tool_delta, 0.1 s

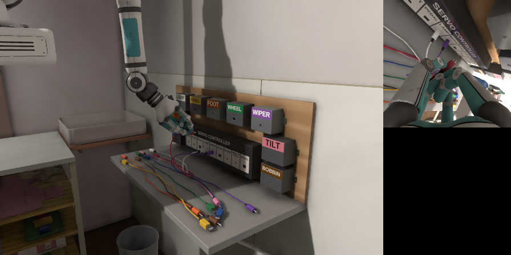R -22 255 981, 67 74 6, 28 -18 -94, 12, tips 0 -14 148, -20 6 99, 9 14 147, -5 10 145, 9 3 130. Base. Camera 415, 0 24 97, 100 2 0

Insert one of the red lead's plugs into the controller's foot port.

R496448501512503485488t500508496i500500500m499500500r502491495l500500500 B500500500
